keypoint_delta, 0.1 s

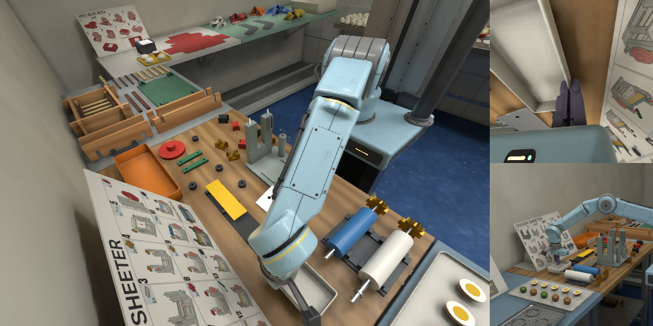R 35 507 155, 0 100 0, -77 0 -64, 2. Base. Camera 539, -4 70 71, 100 6 0

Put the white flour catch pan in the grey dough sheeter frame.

R488472512497500498504500504 B500500500
